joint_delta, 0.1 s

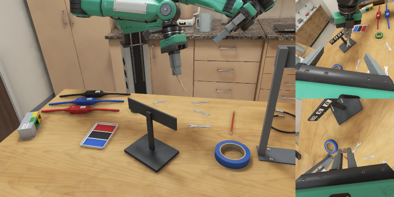R joints 96 17 -100 66 -102 72 -44, 806 -95 1116, 40 -6 -92, -91 -13 -39, 13. L joints 77 27 -58 59 -62 69 80, 794 92 1217, 13 -88 -45, -80 17 -57, 110. Torso joints 742. Camera 1522 -428 1458, -83 25 -49, 33 94 -8

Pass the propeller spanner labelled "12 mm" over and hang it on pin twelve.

R478479474429518532361487 L501504501502502504500500
